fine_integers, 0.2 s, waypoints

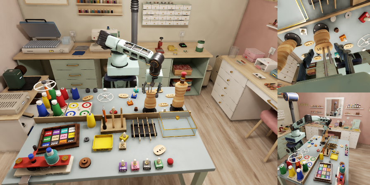R 447 213 1041, -34 0 -94, -1 -100 0, 86. Base. Camera 1389 23 1683, -82 9 -57, 9 100 3
44731,21326,104130,-30947,219,5375,8564,0,0,0

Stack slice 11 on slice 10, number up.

48567,21118,107343,-30666,2171,5449,8563,-36,33,0
